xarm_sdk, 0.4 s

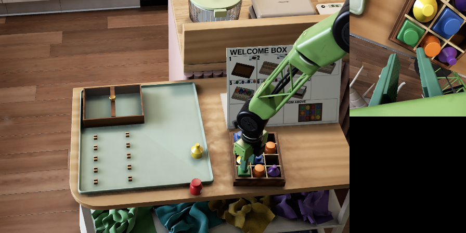R 632 43 92, 0 0 -100, -22 -98 0, 28. Base. Camera 253 1066 1436, 38 -58 -72, -84 -54 0
arm.set_servo_cartesian([631.6, 43.3, 92.4, 179.7, 0.2, -12.7])
arm.set_gripper_position(233)
base.move(0.0, 0.0, 0.0)

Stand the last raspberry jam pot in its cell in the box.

arm.set_servo_cartesian([699.1, 109.3, 91.9, 180.0, -0.3, -7.5])
arm.set_gripper_position(412)
